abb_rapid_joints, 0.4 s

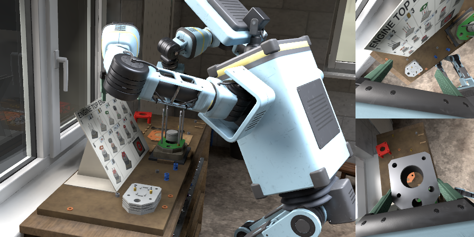R joints 146 7 -106 89 -82 102 140, 521 -67 298, 21 -45 -87, -90 -43 0, 104. L joints 147 64 -94 112 -71 104 20, 440 328 340, -1 0 -100, -51 -86 1, 110. Torso joints 363. Base. Camera -434 1259 665, 54 -79 -29, -81 -58 7
T_ROB_R: MoveAbsJ [145.8,6.6,-106.2,88.8,-82.4,102.2,140.5], vmax, fine, tool0;
T_ROB_R: g_MoveTo 104.0;
T_ROB_L: MoveAbsJ [147.4,63.6,-94.5,111.8,-70.8,104.0,19.5], vmax, fine, tool0;
T_ROB_L: g_MoveTo 110.0;
Set_torso [362.7];
Set_base [0.0,0.0,0.0];

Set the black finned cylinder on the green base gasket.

T_ROB_R: MoveAbsJ [148.3,-3.3,-106.9,84.0,-76.4,101.8,144.6], vmax, fine, tool0;
T_ROB_R: g_MoveTo 94.0;
T_ROB_L: MoveAbsJ [147.3,63.5,-94.5,111.9,-70.8,103.9,19.7], vmax, fine, tool0;
Set_torso [363.9];
Set_base [0.1,0.0,0.0];
